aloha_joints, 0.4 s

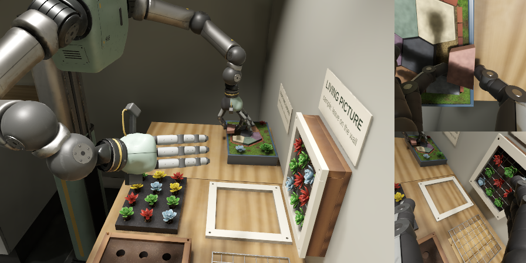R joints -30 65 46 93 -71 40 97, 464 -472 355, 56 74 -37, 81 -41 42, 126, tips 0 -75 145, 23 74 147, 0 74 147, -23 74 147. L joints 73 32 -96 84 -71 -16 138, 552 182 80, 6 0 -100, -100 3 -6, 33, tips 0 27 145, 23 -84 142, 0 -23 147, -23 -92 138. Torso joints 926. Base. Camera 600 -1016 721, -14 86 -49, 98 17 1
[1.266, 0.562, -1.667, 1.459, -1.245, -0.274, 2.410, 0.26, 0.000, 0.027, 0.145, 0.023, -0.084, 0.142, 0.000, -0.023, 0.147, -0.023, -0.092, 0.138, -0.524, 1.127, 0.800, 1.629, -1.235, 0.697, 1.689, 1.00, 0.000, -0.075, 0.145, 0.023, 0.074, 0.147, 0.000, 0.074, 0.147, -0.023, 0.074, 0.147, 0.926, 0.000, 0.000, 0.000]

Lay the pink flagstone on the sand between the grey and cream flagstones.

[1.257, 0.553, -1.666, 1.438, -1.238, -0.268, 2.407, 0.14, 0.000, 0.022, 0.144, 0.023, -0.084, 0.142, 0.000, -0.015, 0.145, -0.023, -0.093, 0.138, -0.524, 1.127, 0.800, 1.629, -1.235, 0.697, 1.689, 1.00, 0.000, -0.075, 0.145, 0.023, 0.074, 0.147, 0.000, 0.074, 0.147, -0.023, 0.074, 0.147, 0.926, 0.000, 0.000, 0.000]
